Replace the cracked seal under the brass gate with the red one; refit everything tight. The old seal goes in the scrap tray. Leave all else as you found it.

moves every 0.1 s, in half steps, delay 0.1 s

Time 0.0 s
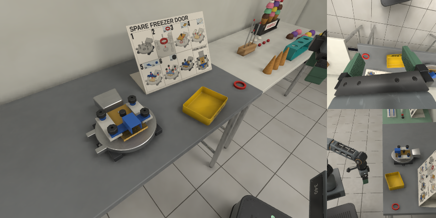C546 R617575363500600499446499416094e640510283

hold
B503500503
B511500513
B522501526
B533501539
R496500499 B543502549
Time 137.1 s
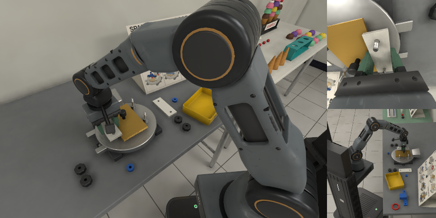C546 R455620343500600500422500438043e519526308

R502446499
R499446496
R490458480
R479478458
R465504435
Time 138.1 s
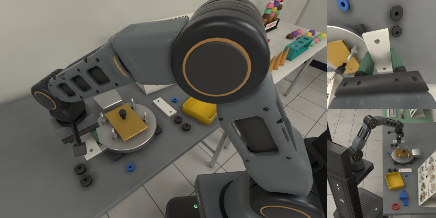C546 R443613321501600500422501438043e516525298

R457548415
R458552419
R460554426
R465554435
R479548458
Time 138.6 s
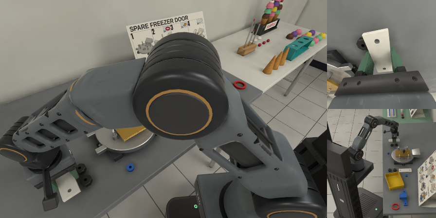C546 R432627299501600500422501438043e505533291

R491536484
R497520499
R500506500
hold
hold
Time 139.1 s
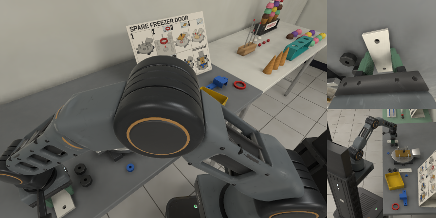C546 R429635293501600500422501438043e500538288

R500500500500500500514
R500500500500500500512
hold
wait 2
R501496502
R503478503500494500500
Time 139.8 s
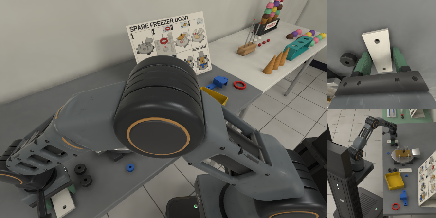C546 R429635293501600500422501438055e500538288

R507460510500486500500
R520448531500470500500
R531446553500456500481
R542448569500446500500
R546450576500442500500
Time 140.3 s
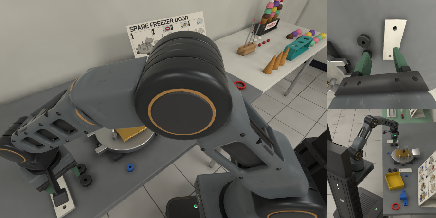C546 R434623301500600500440500420055e507532291

R550454579500442500500
R550460581501444497500
R551464583501442497500
R551466583502442499500
R551468585502444499500
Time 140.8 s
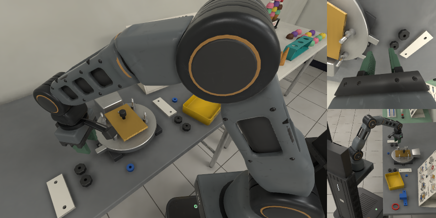C546 R446612321500600499485500401036e518524298

R551472585502444499500
R551478585500442500500
R553486584500442500500
R550500581502446499500
R543514572502450499500
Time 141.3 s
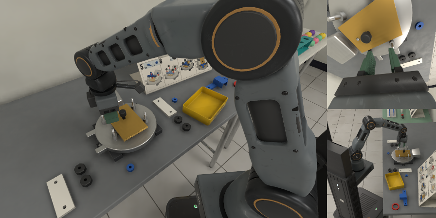C546 R462606346500600499542499409036e527520304

R526530544501464497500
R510542520501480497500
R501542504502492499500
R500534500500498500464
R499520498
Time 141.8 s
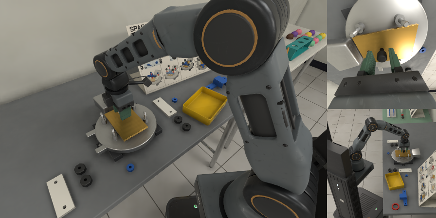C546 R466614354500600500562499422036e526523310

hold
hold
hold
hold
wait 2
R500476500
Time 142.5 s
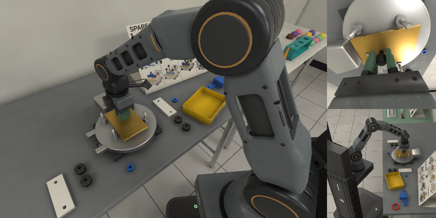C546 R466616354501600499562499422024e525523310

R500450500
R491420497
R478404490
R449418478
R425448469
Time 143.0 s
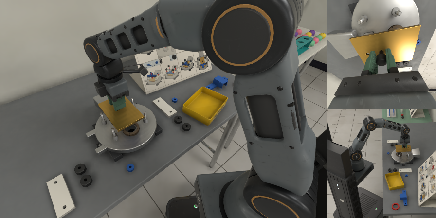C546 R463600353501600500562499422024e528521307

R407480464
R405502462
R409520463
R412532465
R414542466
